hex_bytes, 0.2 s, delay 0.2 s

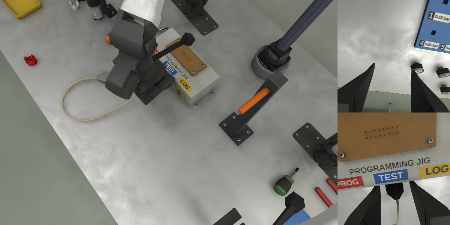R -2 640 355, 12 99 6, 66 -3 -75, 59. L 166 573 -45, 0 100 0, 57 1 -82, 75. Camera 1487, 2 93 36, 100 -3 0

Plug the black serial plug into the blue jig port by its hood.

7E78127A67FB7F580235A800800800800800800000
